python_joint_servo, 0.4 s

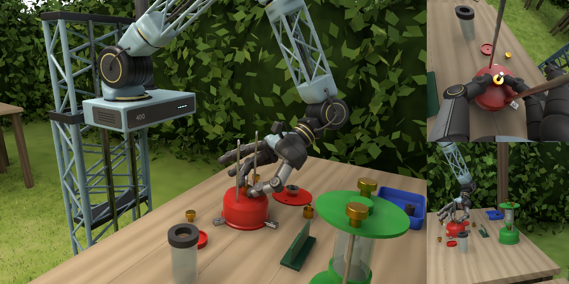R joints -6 49 6 106 -40 75 -117, 567 -68 91, -45 -66 -60, -88 46 15, 21, tips 0 -23 176, 30 102 172, 0 21 179, -30 102 172. Torso joints 569. Camera 876 -686 426, -53 79 -31, 83 56 0
arm.servo_j([-0.099, 0.855, 0.103, 1.844, -0.700, 1.303, -2.041])
arm.gripper.move(0.021)
arm.move_thumb(0.000, -0.023, 0.176)
arm.move_index(0.030, 0.102, 0.172)
arm.move_middle(0.000, 0.021, 0.179)
arm.move_ring(-0.030, 0.102, 0.172)
torso.move(0.569)

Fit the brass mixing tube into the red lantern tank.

arm.servo_j([-0.098, 0.853, 0.104, 1.844, -0.700, 1.304, -2.042])
arm.gripper.move(0.032)
arm.move_thumb(0.000, -0.029, 0.176)
arm.move_index(0.030, 0.121, 0.160)
arm.move_middle(0.000, 0.026, 0.178)
arm.move_ring(-0.030, 0.119, 0.161)
